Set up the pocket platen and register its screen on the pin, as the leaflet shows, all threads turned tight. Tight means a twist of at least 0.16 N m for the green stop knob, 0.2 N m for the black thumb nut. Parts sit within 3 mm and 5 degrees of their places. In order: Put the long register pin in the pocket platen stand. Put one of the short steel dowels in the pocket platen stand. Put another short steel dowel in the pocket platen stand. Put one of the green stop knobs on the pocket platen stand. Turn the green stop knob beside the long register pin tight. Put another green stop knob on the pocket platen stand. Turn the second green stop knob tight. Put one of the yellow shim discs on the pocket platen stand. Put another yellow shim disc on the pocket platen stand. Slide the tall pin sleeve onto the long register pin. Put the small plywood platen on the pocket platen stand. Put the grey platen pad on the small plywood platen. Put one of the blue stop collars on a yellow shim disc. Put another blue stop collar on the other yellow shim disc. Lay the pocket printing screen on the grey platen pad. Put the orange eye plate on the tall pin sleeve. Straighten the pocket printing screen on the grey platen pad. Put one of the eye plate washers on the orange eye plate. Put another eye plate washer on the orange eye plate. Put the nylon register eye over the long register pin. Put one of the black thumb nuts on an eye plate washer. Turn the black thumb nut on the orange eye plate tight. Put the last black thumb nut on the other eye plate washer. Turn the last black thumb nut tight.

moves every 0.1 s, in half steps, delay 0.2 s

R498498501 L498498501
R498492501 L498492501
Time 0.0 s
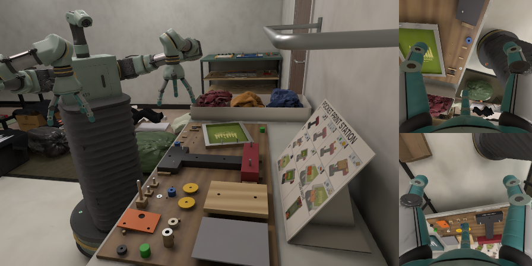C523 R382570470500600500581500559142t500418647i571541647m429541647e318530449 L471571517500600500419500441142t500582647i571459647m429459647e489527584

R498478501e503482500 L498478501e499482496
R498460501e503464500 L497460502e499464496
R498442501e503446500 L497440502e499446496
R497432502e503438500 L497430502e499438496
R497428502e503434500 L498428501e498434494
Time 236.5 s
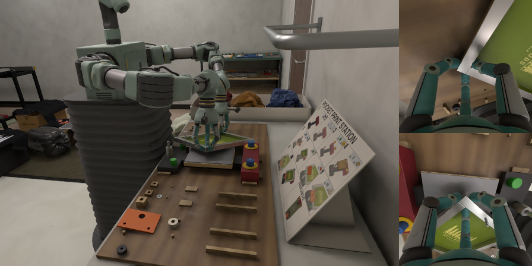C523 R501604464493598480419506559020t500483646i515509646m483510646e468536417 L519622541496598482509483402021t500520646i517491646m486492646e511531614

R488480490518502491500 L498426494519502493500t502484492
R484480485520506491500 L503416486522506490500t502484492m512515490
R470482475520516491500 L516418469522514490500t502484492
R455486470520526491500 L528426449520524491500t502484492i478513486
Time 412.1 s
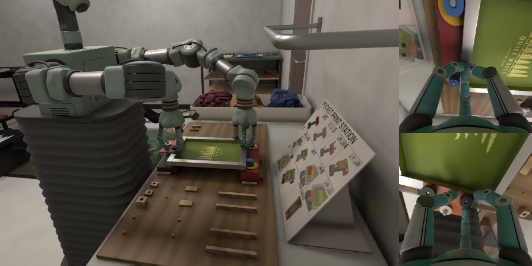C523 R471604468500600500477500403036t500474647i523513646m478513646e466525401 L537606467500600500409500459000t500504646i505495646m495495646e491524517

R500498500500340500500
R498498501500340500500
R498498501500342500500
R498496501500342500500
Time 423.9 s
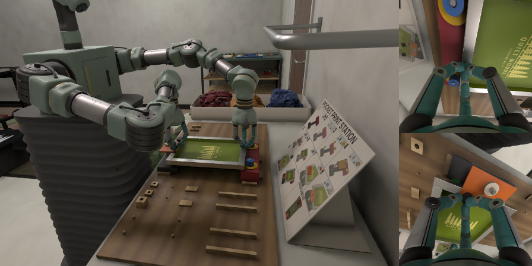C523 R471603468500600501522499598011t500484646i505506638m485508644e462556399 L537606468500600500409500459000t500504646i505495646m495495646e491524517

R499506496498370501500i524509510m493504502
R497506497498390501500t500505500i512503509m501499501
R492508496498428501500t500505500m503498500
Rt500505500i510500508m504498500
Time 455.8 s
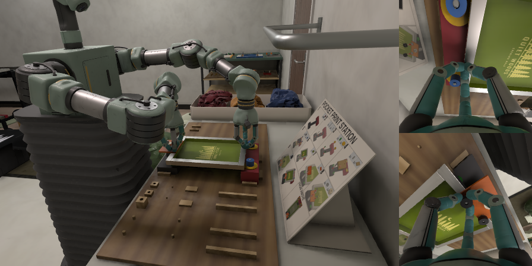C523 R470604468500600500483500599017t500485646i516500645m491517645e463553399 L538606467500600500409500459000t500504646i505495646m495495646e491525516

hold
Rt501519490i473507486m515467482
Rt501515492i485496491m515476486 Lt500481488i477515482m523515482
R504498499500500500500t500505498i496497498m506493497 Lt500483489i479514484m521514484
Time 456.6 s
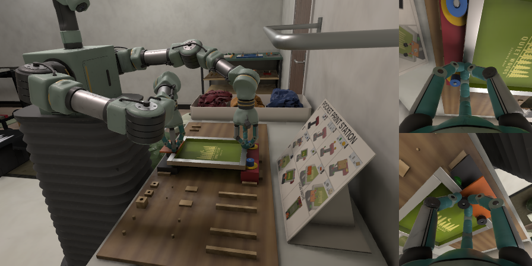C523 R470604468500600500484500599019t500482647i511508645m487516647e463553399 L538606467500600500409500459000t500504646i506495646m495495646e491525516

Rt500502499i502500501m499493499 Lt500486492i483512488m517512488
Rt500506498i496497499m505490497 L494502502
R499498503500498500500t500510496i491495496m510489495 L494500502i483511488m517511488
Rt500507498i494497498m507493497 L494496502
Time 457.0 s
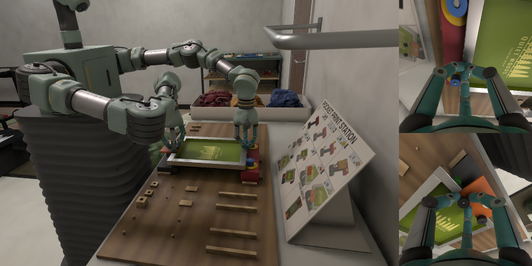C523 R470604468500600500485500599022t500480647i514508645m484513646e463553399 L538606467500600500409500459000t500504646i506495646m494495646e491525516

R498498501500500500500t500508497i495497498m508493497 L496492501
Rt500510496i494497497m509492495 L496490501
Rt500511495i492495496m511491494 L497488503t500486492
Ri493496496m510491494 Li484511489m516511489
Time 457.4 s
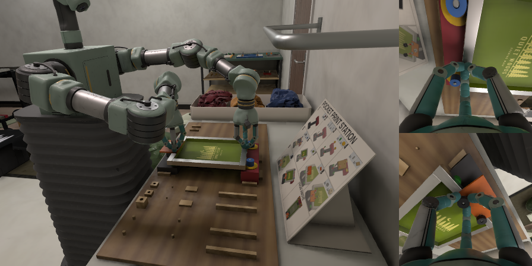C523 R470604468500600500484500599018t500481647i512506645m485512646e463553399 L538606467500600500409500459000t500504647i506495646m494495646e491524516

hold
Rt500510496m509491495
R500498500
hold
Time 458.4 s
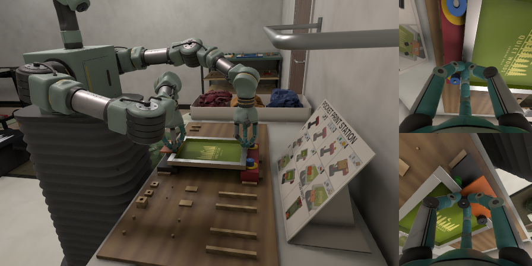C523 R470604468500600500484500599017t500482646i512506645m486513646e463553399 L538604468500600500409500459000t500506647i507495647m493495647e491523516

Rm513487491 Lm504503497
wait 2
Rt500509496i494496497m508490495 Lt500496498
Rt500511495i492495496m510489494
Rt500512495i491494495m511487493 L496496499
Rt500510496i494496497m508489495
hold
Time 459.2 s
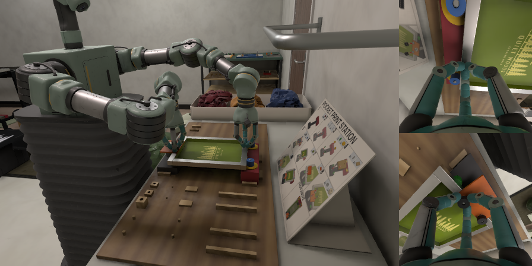C523 R470604468500600500485500599017t500482646i511506645m486512646e463553399 L538605468500600500409500459000t500506647i507495647m493495647e491523516

Lm504502498
Li496502498
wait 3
R496498501
hold
R494498502
hold
R492498503
hold
Rt500511495i494496496m510489494
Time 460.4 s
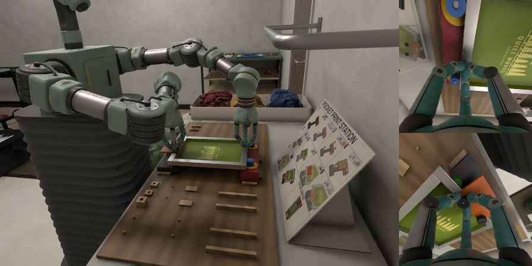C523 R470604468500600500485500599017t500481647i511506645m485512646e463553399 L538604467500600500409500459000t500506647i507495647m493495647e491523516

Rt500512494i492495495m511488492
Rt500514494i491494495m513487492
Rt500514493i490494494m514486491
hold
hold
hold
R496498499
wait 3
Rt500510496i493496496m511490494
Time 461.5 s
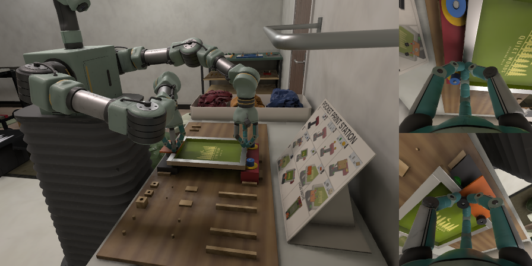C523 R470604468500600500484500599017t500482646i511506644m485512646e463553399 L538604467500600500409500459000t500506647i507495647m493495647e491523516

R496498501t500504499i498499499m504496499
R496498501500498500500t500499500i501500500m499500500 Lt500497498
Rt500498500i502501500m498501500
Rt500497500i503501500m498501500
Rt500496500i504502500m497502500
Rt500492500i511507501m491504500
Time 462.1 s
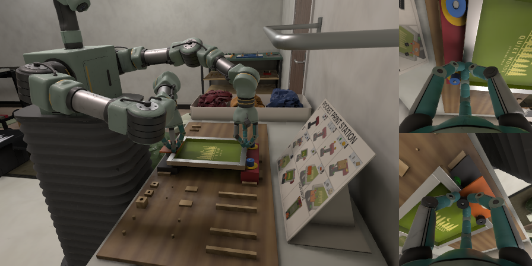C523 R469604468500600500484500599022t500479647i512507645m483513646e463553399 L538604467500600500409500459000t500506647i507495647m493495647e491523516

Ri511507502m489503500 Lt500496498
Rm489503500
Rm492501500
Rm495501500
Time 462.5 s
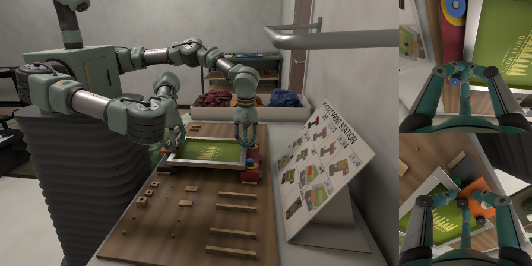C523 R469604468500600500483500599041t500471647i523513646m474516646e463553399 L538604467500600500409500459000t500506647i507495647m493495647e491523516

Ri502501500
Rm501500500
R498496501i502501500m504499500
R498490501i501501500 L495490504500498500500
R497480499m504498500 L493482509500494500500
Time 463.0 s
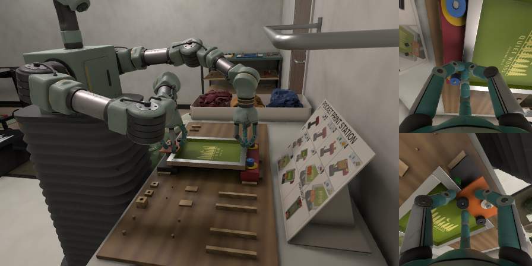C523 R469604468500600500484500599045t500471647i525514646m471516646e463553399 L538604467500600500409500459000t500506647i507495647m493495647e491523516

R500462494 L486468526500486500500
R501446485t500499499m501500500 L477456547500474500500
R505436462 L465446579500458500500t500503499i502499499m498499499
R509432437t500499500 L453442604500444500500t500516500i513493500m488493500
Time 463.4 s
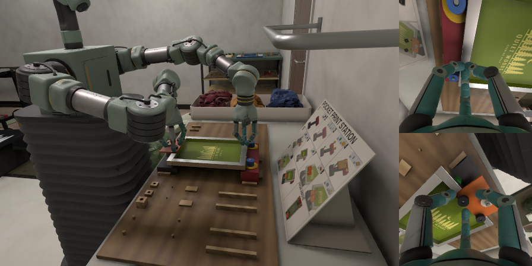C523 R470600467500600500484500599043t500471647i526515646m474515646e463550398 L537601470500600500411500454000t500506647i507495647m493495647e492519520

R514438405 L444444627500432500500t500524500i519489500m481489500
R519448382 L438450640500424500500i517491501m483491501
R522460362 L434458645501420502500e475454658
R524468355 L433464648501420502500e466468659
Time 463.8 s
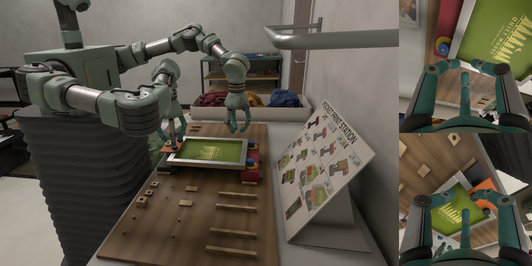C523 R472591455500600500484500599044t500470647i526515646m474515646e459542387 L530593488500600500431500428037t500528646i522486647m478486647e491507541

R524476351 L431470651501420502500e460484659
R524482349 L433476650501420502500e451498658
R523490353 L435482647500422500500e445508652
R523496360 L438490640500426500500e440524645
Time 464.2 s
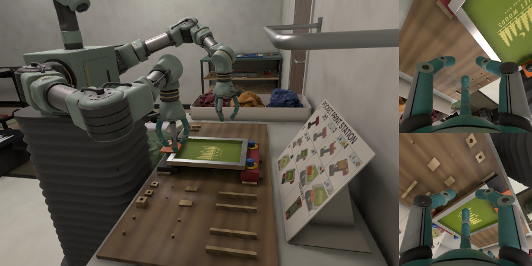C523 R476587433500600501484499599044t500470647i526515646m474515646e446537369 L520588511500600500467500406045t500531646i526484647m474484647e485502567

R519500378 L445494622500436500500e444528621
R515502401 L455496599501446502500
R509502431 L468498569501462502500
R507502455 L478500544501476502500
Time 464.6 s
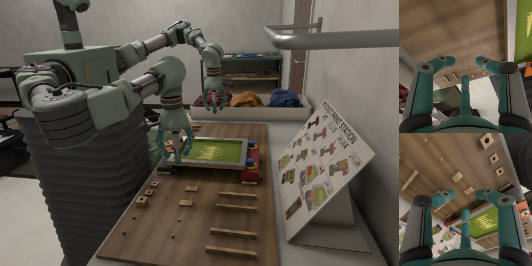C523 R479587413499600501484499599044t500470647i526515646m474515646e434535359 L511587531501600499503499400045t500531646i526484647m474484647e475506588

R504500475 L487500524
hold
hold
hold
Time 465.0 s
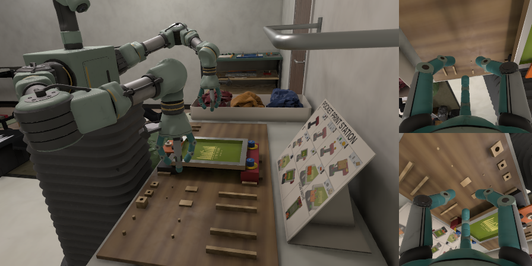C523 R480587407500600501483499599044t500470647i526515646m474515646e431534357 L509587536500600499513499401045t500531646i527484647m474484647e472507593

hold
hold
hold
hold
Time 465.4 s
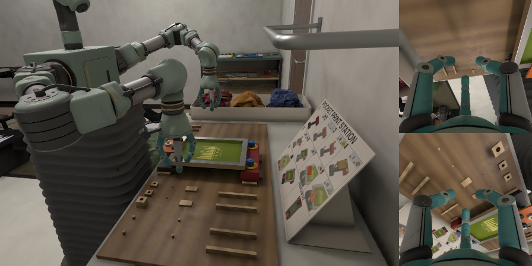C523 R481587407500600500484500599044t500470647i526515646m474515646e431534357 L509587536500600500513500401045t500531646i527484647m474484647e472507593

hold
hold
hold
hold
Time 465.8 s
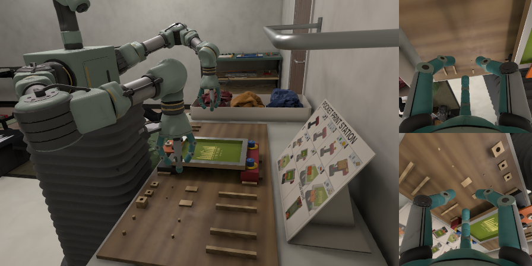C523 R481587407500600500484500599044t500470647i526515646m474515646e431534357 L509587536500600500513500401045t500531646i527484647m474484647e472507593

done
